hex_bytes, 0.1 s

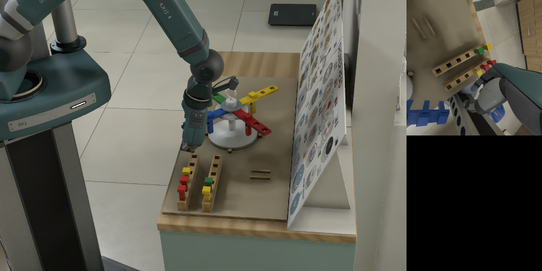R -100 936 1279, -33 72 61, -8 62 -78, 15, tips 15 25 125, 15 68 126, 6 43 74. Base. Camera 1061, -4 59 81, 100 6 0

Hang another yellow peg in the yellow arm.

7F08637DE76974E558D5E800800800800800800800800800800800800
